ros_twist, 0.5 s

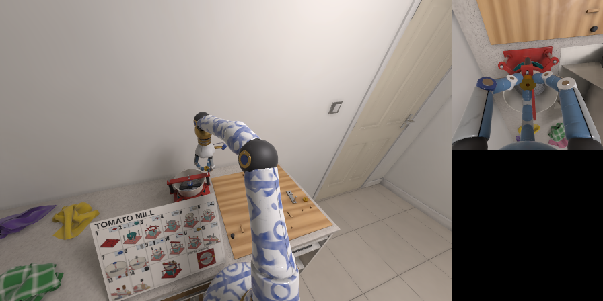R 599 50 1118, 0 2 -100, -81 58 1, 20, tips 0 -18 145, 16 9 145, -16 9 145. Base. Camera 24 125 1621, 78 -24 -57, -30 -96 0

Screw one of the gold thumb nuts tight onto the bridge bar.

twist: {linear: {x: 0.000, y: -0.002, z: -0.035}, angular: {x: -0.02, y: 0.01, z: 0.02}}
gripper: {position: 0.005}
thumb: {thumb_x: 0.000, thumb_y: 0.000, thumb_z: 0.000}
index: {index_x: 0.000, index_y: 0.000, index_z: 0.000}
middle: {middle_x: 0.000, middle_y: 0.000, middle_z: 0.000}
cmd_vel: {linear: {x: 0.000, y: 0.000}, angular: {z: 0.000}}
